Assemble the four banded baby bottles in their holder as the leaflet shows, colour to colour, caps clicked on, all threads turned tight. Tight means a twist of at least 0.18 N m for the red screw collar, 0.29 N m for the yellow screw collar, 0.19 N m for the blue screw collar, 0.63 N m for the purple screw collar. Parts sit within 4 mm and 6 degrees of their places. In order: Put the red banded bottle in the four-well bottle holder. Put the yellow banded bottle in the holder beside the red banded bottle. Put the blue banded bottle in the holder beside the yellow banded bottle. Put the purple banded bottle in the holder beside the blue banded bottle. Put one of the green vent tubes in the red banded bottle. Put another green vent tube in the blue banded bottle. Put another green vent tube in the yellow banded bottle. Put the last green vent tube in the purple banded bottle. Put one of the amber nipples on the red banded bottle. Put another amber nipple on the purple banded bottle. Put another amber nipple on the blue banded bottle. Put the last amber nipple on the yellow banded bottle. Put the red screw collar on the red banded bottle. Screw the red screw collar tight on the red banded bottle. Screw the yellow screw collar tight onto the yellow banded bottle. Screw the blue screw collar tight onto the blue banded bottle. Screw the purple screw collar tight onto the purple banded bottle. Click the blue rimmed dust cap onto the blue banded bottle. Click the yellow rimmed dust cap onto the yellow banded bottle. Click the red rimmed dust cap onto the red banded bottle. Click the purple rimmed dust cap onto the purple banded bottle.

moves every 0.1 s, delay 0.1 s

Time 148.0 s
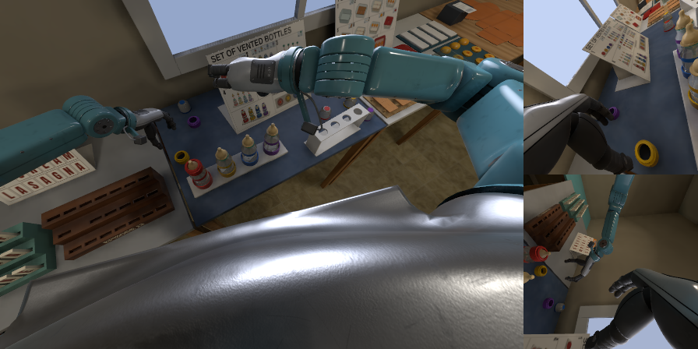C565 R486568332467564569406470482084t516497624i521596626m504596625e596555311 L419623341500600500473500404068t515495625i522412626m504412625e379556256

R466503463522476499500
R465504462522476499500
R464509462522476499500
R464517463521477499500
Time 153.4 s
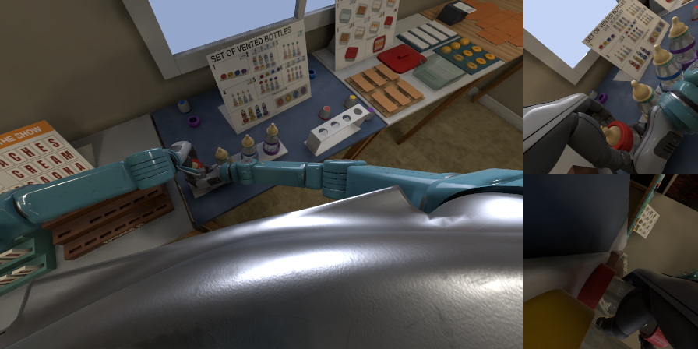C565 R438646320427528562435500424019t515526624i521566624m504555624e548596290 L445627314500600500516500401052t515489625i522423626m504422626e385570254

Rt501520494 Lt500495499i499507499m500503499
Ri500490498m500496499 Lt500489498i499512498m500505498
Lt501483497i499514497m500506498
L500500500500512500500t501484498m500505499
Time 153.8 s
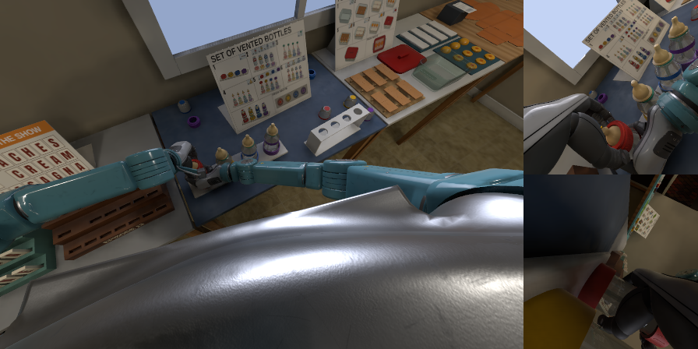C565 R438646320427528562435500424014t515529623i521563623m504552622e548596290 L445627314500600500516500401048t515487624i521423626m504424625e385570254

L501500500499534500500t501483498i500514498m500506500e482477492
L500501499499548500500
L500501498499551499500
L500501498500548499500m500505499e490465506
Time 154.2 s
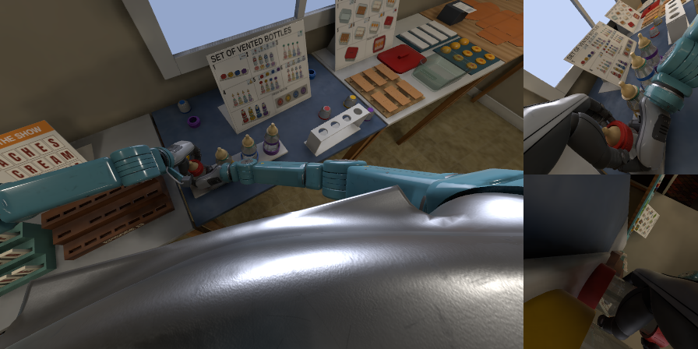C565 R438646320427528563435500424014t515529623i521563623m504552623e548596290 L445627314499600500476499403047t516486624i522424625m504425625e380562251

L500501499500540499500
L499500499500533499500
L499500499499530500500
L498501500500530501500
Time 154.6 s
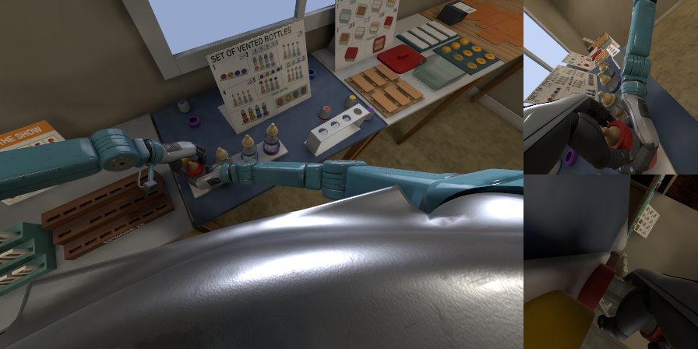C565 R438646320427527563435500424014t515529623i521563623m504552623e548597289 L445628314500600500425500434047t515486624i522424626m504425625e377549255

L499501500500531500500
L499500499500532500500e507517505
L500500499499534500500
L499500499499541500500
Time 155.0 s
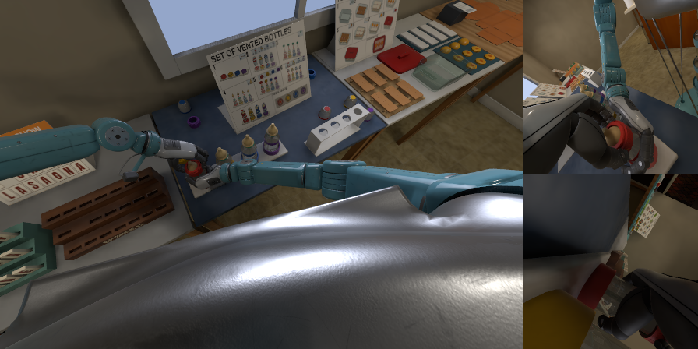C565 R438646320427528563435500424014t515529623i521563623m504552623e548596290 L445628314500600500404500472047t515486624i522424626m504425625e380549260

L499501499500550500500
L499501499500555500500
L499500499500557500500e538501536
L499500500500557500500
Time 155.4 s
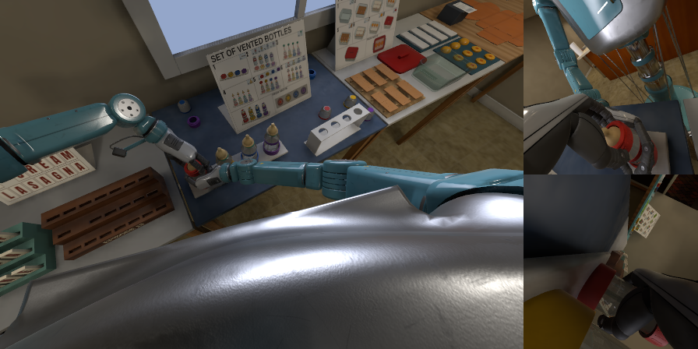C565 R438646320427528563435501424014t515529622i521563623m504552623e548596290 L445628314500600500408500539047t515486624i522424626m504425625e390555270

L499500500500557501500
L499501500500556501500e539493526
L498500500500556500500
L498500501500556500500e529490517
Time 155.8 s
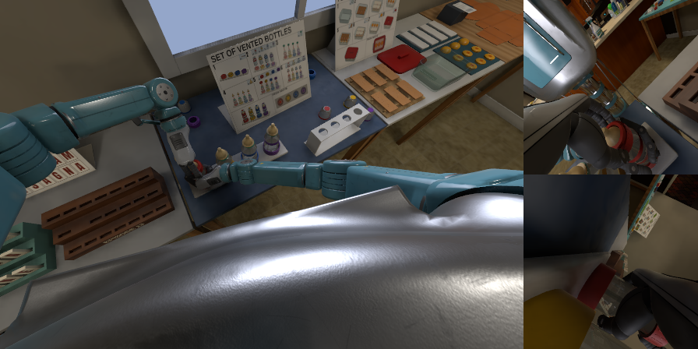C565 R438646320427528563435500424014t515529623i521563623m504552623e548596290 L445628314500600500466500594047t515486624i522424626m504425625e407554283

L499500501500554501500
L500500501500536501500
L500500500500514500500
hold
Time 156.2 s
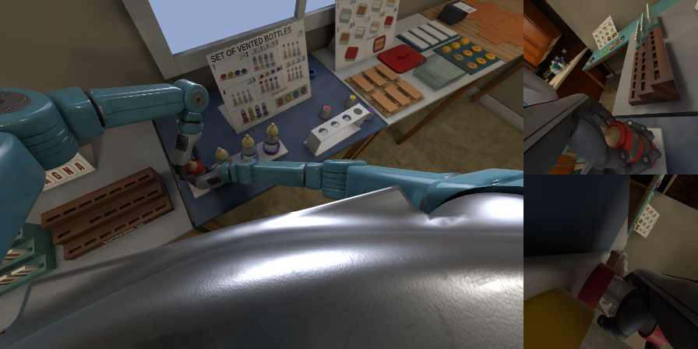C565 R438646320427528563435500424014t515529623i521563623m504552623e548596290 L444628314500600500536500593047t515486624i522424626m504425625e416550288

hold
Rt501522493m501497499 L500500500500502500500t501486498i499511498m501504499
L500500500500504500500t500495500i500504500m500502500
L500500500500501500500t500501500i500499500m500499500
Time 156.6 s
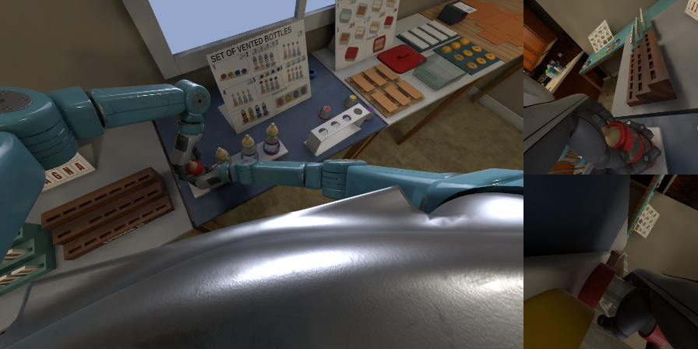C565 R438646320427528563435500424014t515529622i521563623m504552623e548596290 L444628314500600500539500592047t515486624i522424626m504425625e416550288

L500500500500497500500t500501500i500499500
L500500500499494500500t500501500i500498500m500498500
L500500500499493500500t501502500i500498500m500498500
L500500500500490500500t501505500i500494500m500494500
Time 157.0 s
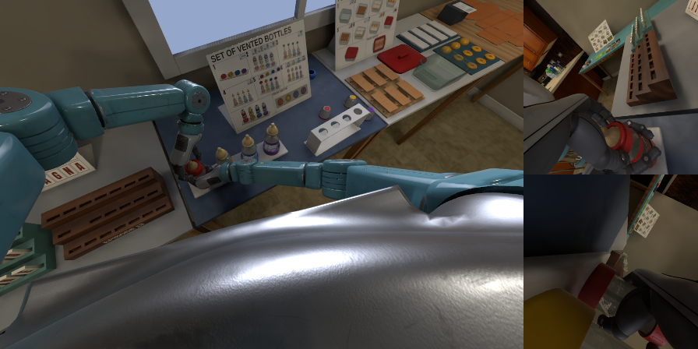C565 R438646320427528563435500424014t515529622i521563623m505553623e548596290 L444628314500600500537500593051t514489624i522422626m504423626e416551288

L500500500500484500500i500494500m500492500
L500501499500470500500t500501500m500495500e490502495
L501501499500455500500
L501500499500448500500
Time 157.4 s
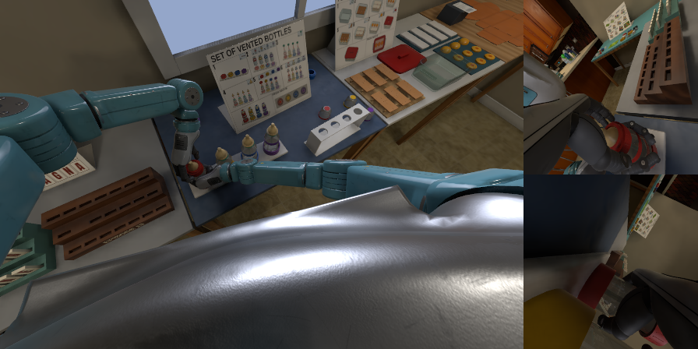C565 R438646320427528562435500424014t515529622i521563623m505553623e548596290 L444628314500600500511500599062t515492624i522416626m504416626e413552287

L500500499500447500500t500499500e467504481
L501500500500446500500
L501499500500446500500
L501500499500447499500e461499469
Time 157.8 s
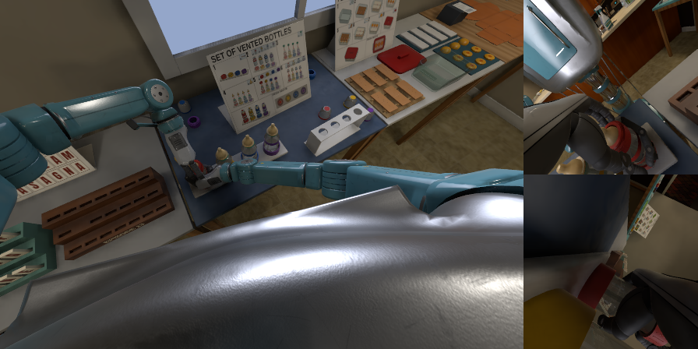C565 R438646320427528562435500424014t515529622i521563623m505553623e548596290 L445628314499600500438500579061t515491624i522416626m504416626e401554279

L501500500500447499500
L501500500500446500500
L501500500501448500500e471489470
L501500500501457500500
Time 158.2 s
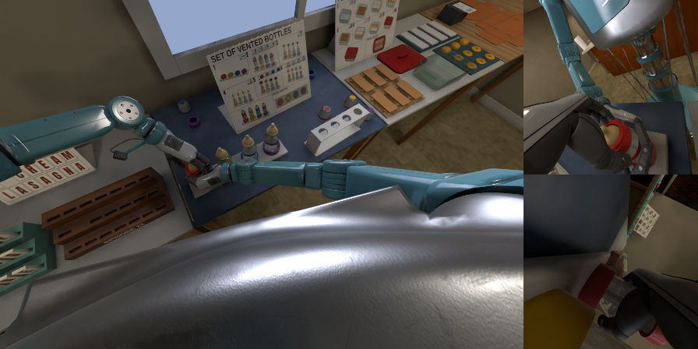C565 R438646320427528562435500424014t515529622i521563623m505553623e548596290 L445628314499600499401499512061t515491624i522416626m504416626e386553266

L501499500500466499500e488482490
L501500500500470499500
L501500500500471500500e494493493
L502500499500471499500e493511485
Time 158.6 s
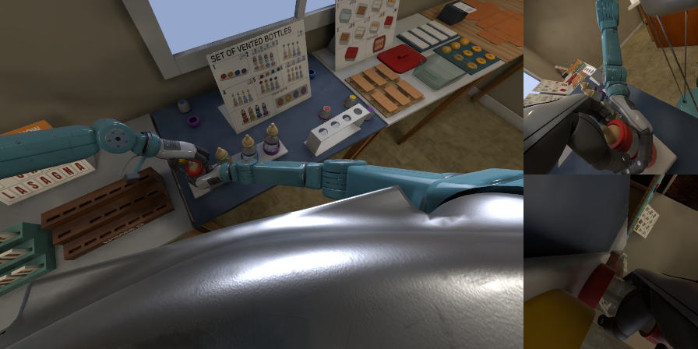C565 R438646320427528562435500424014t515529622i521563623m505553623e548596290 L445628314499600500409499458061t515491624i522416626m504416626e379545260

L502500500500470499500e494526479
L500500501500469500500e497535477
L499500502500464501500e503542477
L499500502500455501500
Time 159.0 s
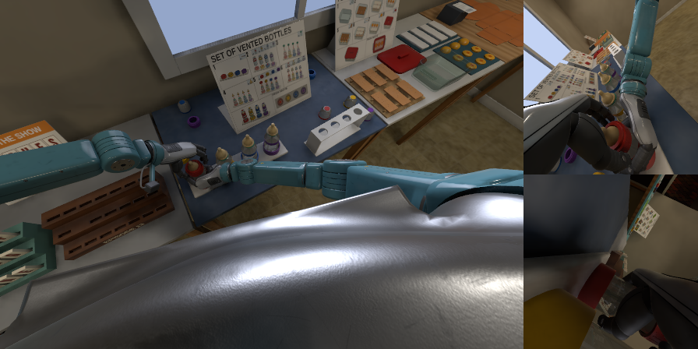C565 R438646320427528562435500424014t515529622i521563623m505553623e548596290 L446628314500600499435500424061t515491624i522416626m504416626e377554253

L499500502501449500500
L500499503501447500500
L500499502501459500500
L500500501501480501500
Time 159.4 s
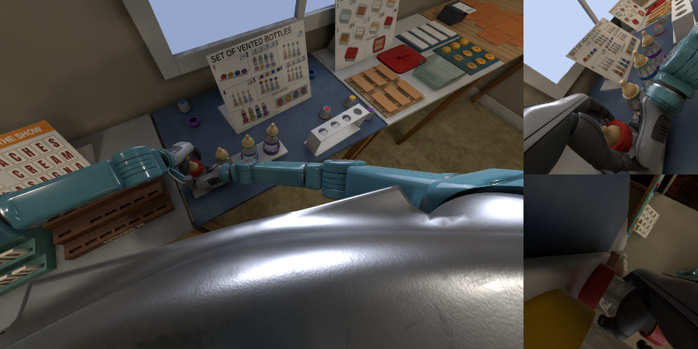C565 R438646320427528562435500424014t515529622i521563623m505553623e548596290 L445628314501600499499499400061t515491624i522416626m504416626e383571250

hold
hold
hold
hold
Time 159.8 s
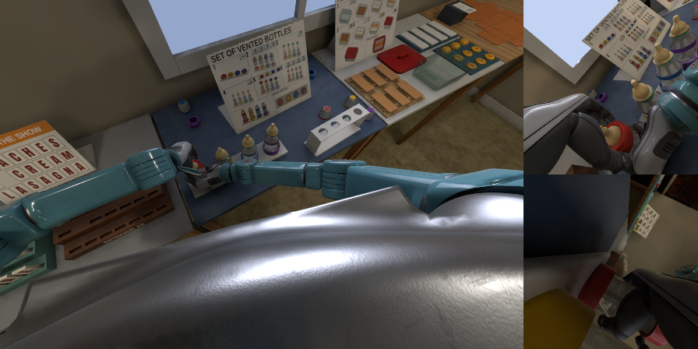C565 R438646320427528562435500424014t515529622i521563623m505553623e548596290 L445628315500600500516500401061t515491624i522416626m504416626e386574251

Lt500497500i499502500m501504500
Lt500495500i499504500m501505500
Lm500505500
Lt500501500i500504500m500505500
Lt500501500i500505500m500506500
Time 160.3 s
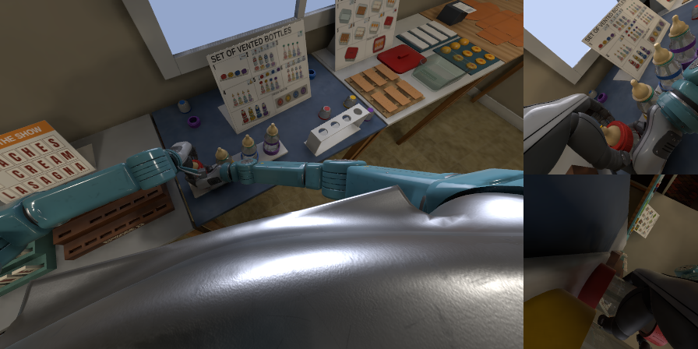C565 R438646320427528562435500424014t515529622i521563623m505553623e548596290 L445628315500600500516500401054t515488624i521419626m504420626e386574251

Li500506500m500506500
Li500506500m500506500
Li500507500m500500499
L500500499t500494500i500504499m500502499
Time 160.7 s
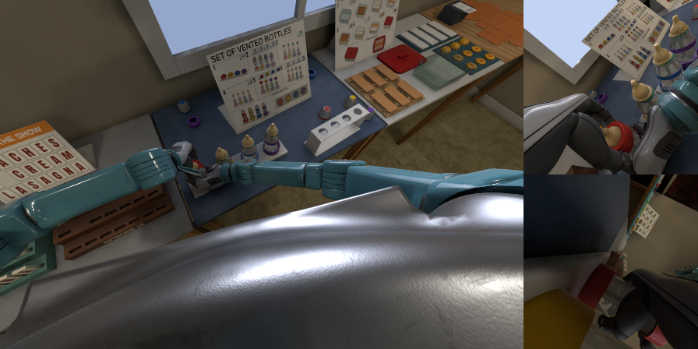C565 R438646320427528562435500424014t515529622i521563623m505553623e548596290 L445628315500600500516500401050t515490624i521425626m504426626e386574251

Lt501486499i500506498m500504499
Lt501480497i500510497m500506498
Lt501481498i500511498
L500500500500505500500i499513498m500508498
L501500500500525500500
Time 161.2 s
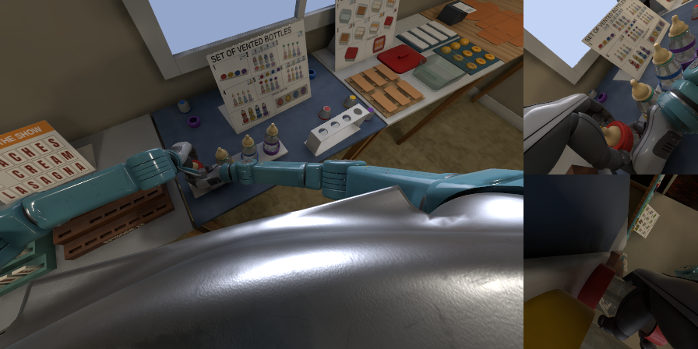C565 R438646320427528563435500424014t515529622i521563623m505553623e548596290 L445628314500600500515500401047t516488624i521425625m504426625e386574251

Rt503521494m500497500 L501501499499545500500
L500501498499553500500e478465496
L500501498499552499500e484461506
Rm500495498 L500501498500545499500
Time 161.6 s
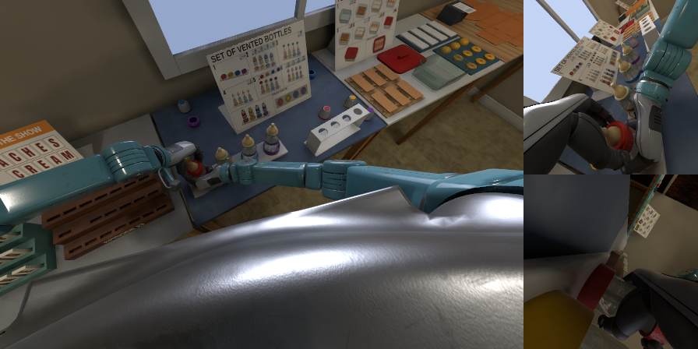C565 R438646320427527563435500424015t515529622i521563623m505554624e548596290 L445628314499600500455499411047t516488625i521425626m504426625e380565249

L499501499500538499500
L499501499499535499500
L498501499499535500500t499482497
L499501499500536500500e508496516
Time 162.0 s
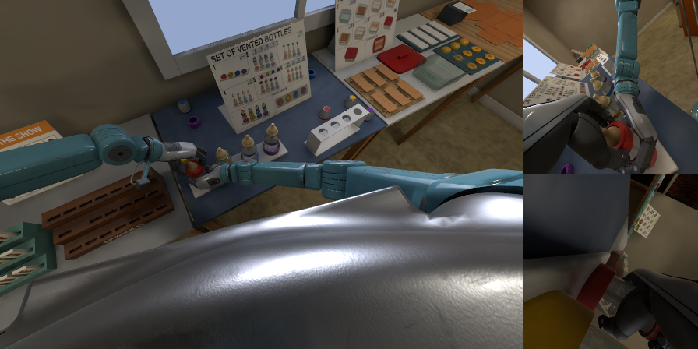C565 R438646320427528563435501424014t515529622i521563623m505554624e548597289 L445628314500600500415500448047t516488625i521425626m504426625e378553254

L499500499500538500500
L499500499499543500500
L499501499499550500500e525507529
L499501499500555500500
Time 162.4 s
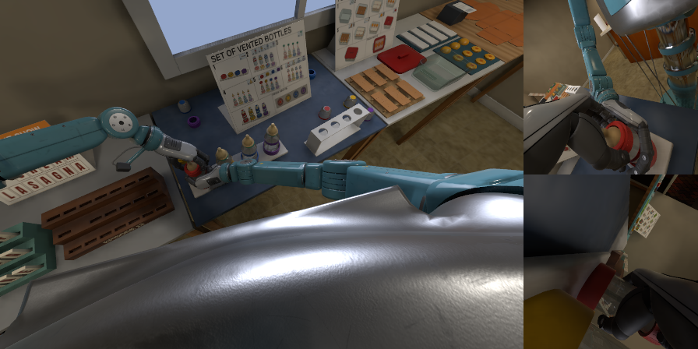C565 R438646320427528563435501424014t515529622i521563623m505554624e548596290 L445628314500600500400500504047t515487624i521425626m504426625e383554262

L499500500500557500500
L499500500500556500500e540500536
L499500500500556501500
L499500500500556501500
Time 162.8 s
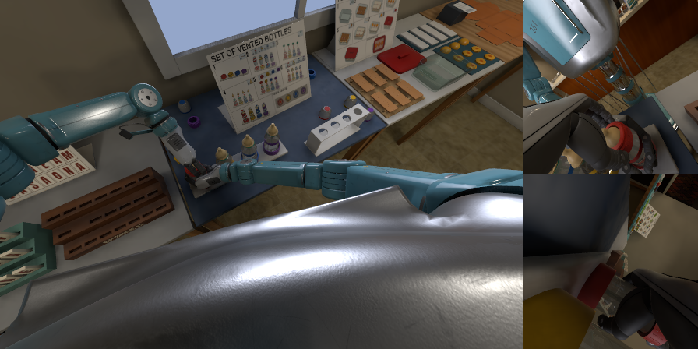C565 R438646320427528563435500424014t516529622i521563623m505553624e548596290 L445628314501600500434500575047t514488624i521425626m504426625e397556276

L499500500500557501500e536495522
L499500501500557500500
L499500501500556500500
L500500501500541500500e516492509
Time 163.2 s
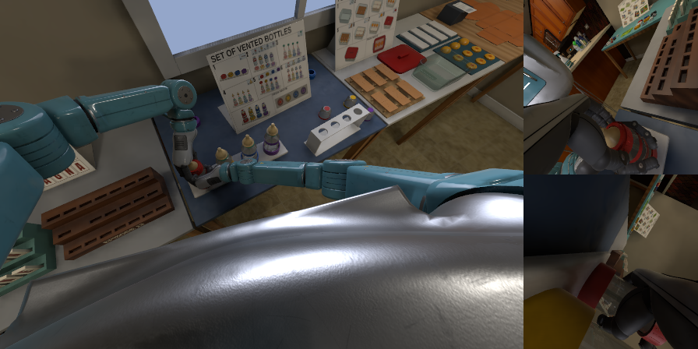C565 R438646320427528563435500424014t516529622i521563623m505553624e548596290 L444629314501600500511500599047t514488624i521426626m504426625e412554285

L500500501500519501500
L500500500500505501500
L500500500
Lt502483498
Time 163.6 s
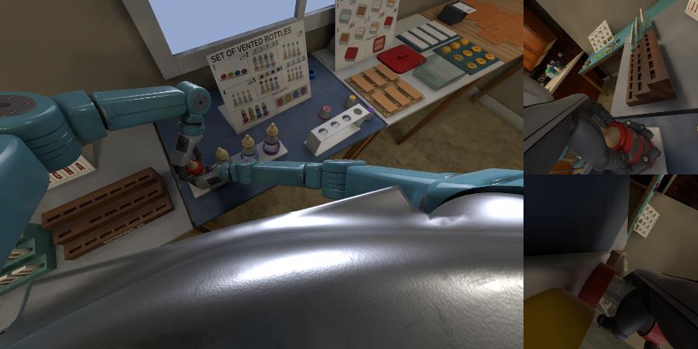C565 R438646321427528563435500424014t516529622i521563623m505553624e548596290 L444629314500600500538500592047t514488624i521426626m504426625e416552288

L500499500500501500500t501492499i500506499m500503499
L500499500500503500500t500501500i500499500m500499500
hold
L500500500499498500500t500501500i500498500m500498500
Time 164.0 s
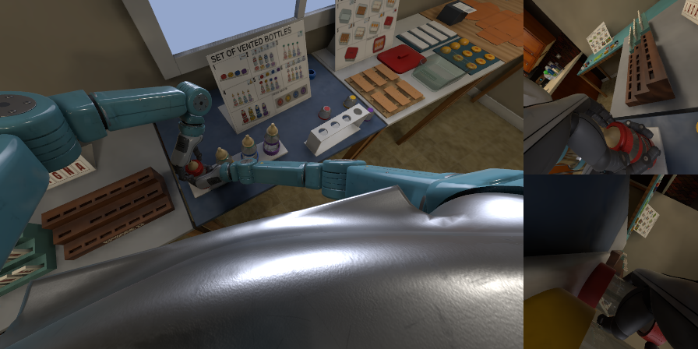C565 R438646321427528562435500424014t516529622i521563623m505553624e548596290 L444629314500600500540500591050t514489624i521424626m503425626e416552288

L500500500499495500500t500502500i500498500m500498500
L500500500500494500500t500503500i500497500m500497500
L500500500500492500500t500504500i500492500m500492500
L500500500500488500500t501501500
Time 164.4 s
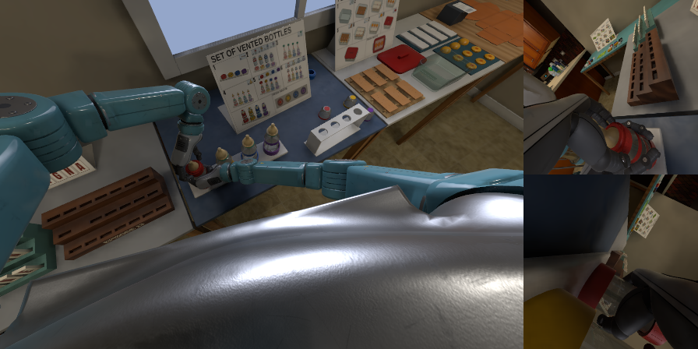C565 R438646320427528562435500424014t516529622i521563623m505553624e548596290 L444629314500600500534500594055t514492624i521421626m503422626e416552288

Rt501522493i500491498 L501500499500475500500t501499500
L501500499500460500500t501498500
L500501499500450499500m501500500e475505487
L500500500501447499500
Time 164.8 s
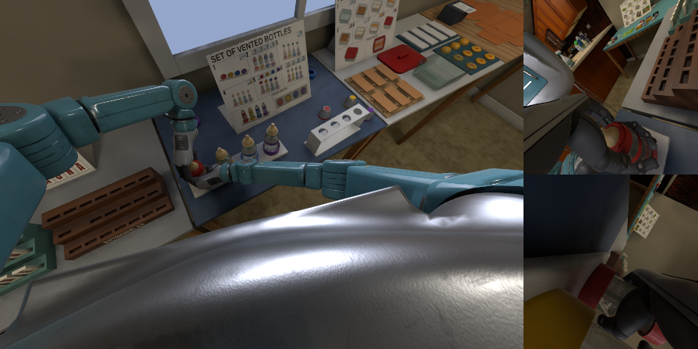C565 R438646320427528562435500424014t516529622i521563623m505553624e548596290 L444629314500600500491500600061t515492624i521415626m503415626e412554285

L501500499500446500500
L501500499500446500500e462503474
L501500500500446500500
L501500500500446499500
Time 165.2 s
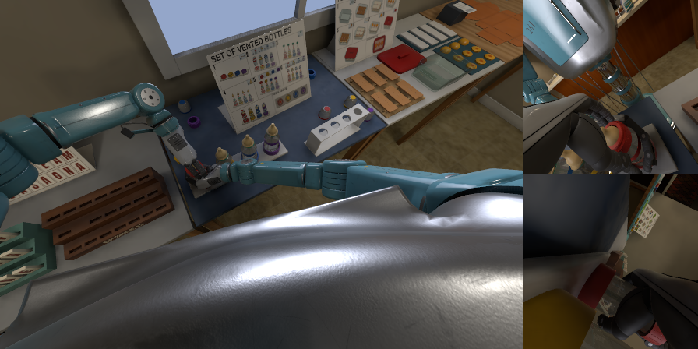C565 R438646320427528562435500424014t516529622i521563623m505553624e548596290 L445629314499600500423499563061t515491624i521415626m504416626e398556277

L501500500500447499500e465496466
L501500499500447500500
L501500500500451500500
L501500500501459499500
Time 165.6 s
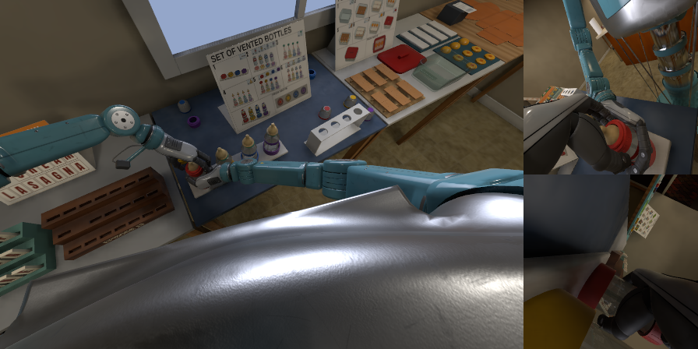C565 R438646320427528562435500424014t516529622i521563623m505553624e548596290 L445629314499600499400499491061t515491624i521415626m504416626e384554263

L501500500501465499500
L501500499500467500500e492497488
L502500499499466500500e494514482
L502500500500465499500e498530477
